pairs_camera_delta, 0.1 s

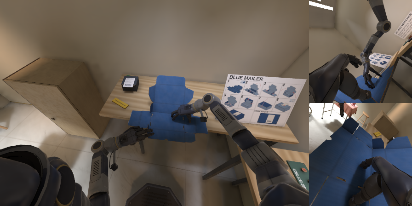R 177 111 769, -2 65 76, -97 -20 15, 95, tips 14 -10 124, 23 100 126, 6 101 124, -10 41 61, -22 40 55. L -41 174 621, 78 -3 62, -51 53 67, 77, tips 15 -1 124, 24 -93 126, 6 -93 126, -10 -40 66, -22 -39 60. Base. Camera 665, 0 -66 -75

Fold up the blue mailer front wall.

R: position x=+0 y=+8 z=+6 rotation rx=-0.9 ry=+0.8 rz=-0.8 grip=-4 thumb thumb_x=+1 thumb_y=+4 thumb_z=+2 index index_x=+0 index_y=+0 index_z=+0 middle middle_x=+0 middle_y=-1 middle_z=+2 ring ring_x=+0 ring_y=+0 ring_z=+2 little little_x=+1 little_y=+0 little_z=+1 | L: position x=+14 y=+21 z=-4 rotation rx=+5.2 ry=-0.1 rz=-2.7 grip=+7 thumb thumb_x=+0 thumb_y=+5 thumb_z=+0 index index_x=+0 index_y=-3 index_z=+0 middle middle_x=+0 middle_y=-5 middle_z=+0 ring ring_x=+0 ring_y=+0 ring_z=+0 little little_x=+1 little_y=+0 little_z=+0 | base forward=+0 left=+0 turn_left=+0.0
